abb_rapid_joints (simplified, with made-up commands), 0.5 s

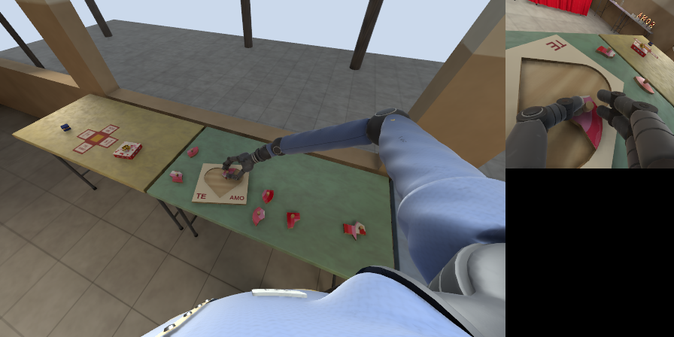R joints 72 34 -114 82 -8 20 122, 823 12 47, 11 82 -57, 91 15 39, 24, tips 0 -24 175, 15 22 178, -15 23 178. Torso joints 850. Base. Head -10 50. Camera 134 -19 881, 63 -11 -77, -17 -99 0
MoveAbsJ [72.2,34.2,-113.6,82.4,-8.1,20.5,122.2], v10, fine, tool0;
g_MoveTo 23.9;
Set_thumb [0.0,-24.0,175.1];
Set_index [15.2,21.7,178.0];
Set_middle [-15.2,23.1,178.4];
Set_torso [849.6];
Set_base [0.0,0.0,0.0];
Set_head [-9.7,49.9];

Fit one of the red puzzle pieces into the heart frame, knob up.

MoveAbsJ [73.9,34.9,-114.2,85.0,-7.8,18.5,123.6], v40, fine, tool0;
g_MoveTo 30.5;
Set_thumb [0.0,-29.2,178.0];
Set_index [15.2,21.8,178.0];
